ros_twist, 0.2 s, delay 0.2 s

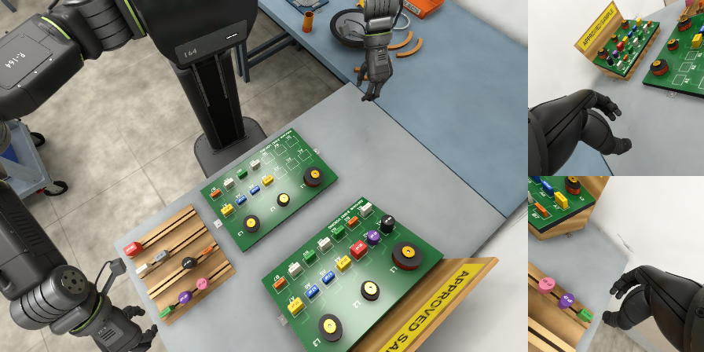R 630 -419 129, 0 0 -100, 99 16 0, 28, tips 12 19 104, 19 59 105, 5 60 105, -8 34 56, -17 33 50. L 382 326 153, 0 0 -100, -97 25 0, 39, tips 12 -14 105, 20 -65 106, 5 -65 105, -8 -33 56, -18 -32 50. Base. Camera 658 -136 702, -32 15 -94, 48 88 -2

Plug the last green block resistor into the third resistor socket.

right_twist: {linear: {x: 0.000, y: 0.001, z: -0.074}, angular: {x: 0.00, y: 0.00, z: 0.00}}
right_gripper: {position: 0.023}
right_thumb: {thumb_x: 0.005, thumb_y: 0.036, thumb_z: -0.005}
right_index: {index_x: 0.000, index_y: -0.013, index_z: 0.000}
right_middle: {middle_x: 0.000, middle_y: -0.010, middle_z: 0.000}
right_ring: {ring_x: 0.000, ring_y: 0.000, ring_z: 0.000}
right_little: {little_x: -0.001, little_y: 0.000, little_z: -0.005}
left_twist: {linear: {x: 0.000, y: 0.000, z: 0.000}, angular: {x: 0.00, y: 0.00, z: 0.00}}
left_gripper: {position: 0.039}
left_thumb: {thumb_x: 0.000, thumb_y: 0.000, thumb_z: 0.000}
left_index: {index_x: 0.000, index_y: 0.000, index_z: 0.000}
left_middle: {middle_x: 0.000, middle_y: 0.000, middle_z: 0.000}
left_ring: {ring_x: 0.000, ring_y: 0.000, ring_z: 0.000}
left_little: {little_x: 0.000, little_y: 0.000, little_z: 0.000}
cmd_vel: {linear: {x: 0.000, y: 0.000}, angular: {z: 0.00}}
